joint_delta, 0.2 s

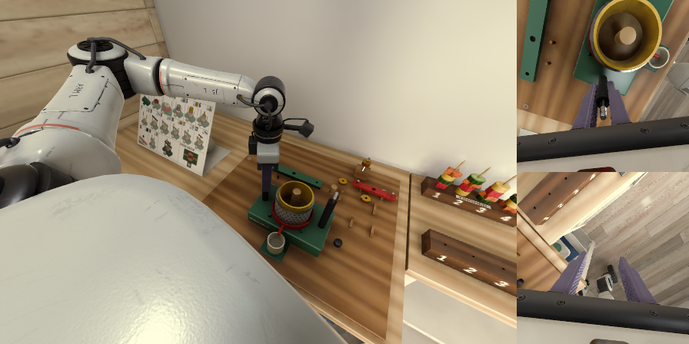R joints 122 46 -124 94 -69 79 69, 490 -280 205, 0 0 -100, -50 -87 0, 60. L joints 107 67 -111 117 -87 82 4, 396 306 133, 0 0 -100, -71 -70 0, 18. Torso joints 376. Base. Head 46 45. Camera 126 59 548, 49 51 -71, 72 -69 0

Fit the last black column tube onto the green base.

R500500500499500500500500 L499500499500499499500512 B500500500 E500499
